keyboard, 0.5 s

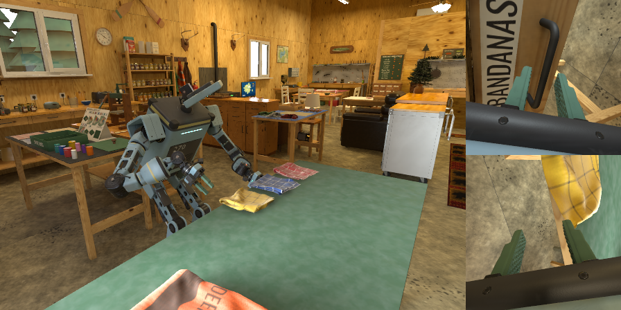R -125 535 1215, 71 63 -32, 50 -77 -40, 50. L 196 683 1506, 70 47 -54, -37 88 29, 32. Base. Camera 1374, 0 29 96, 100 2 0

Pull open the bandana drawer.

L> d17 f10 s14
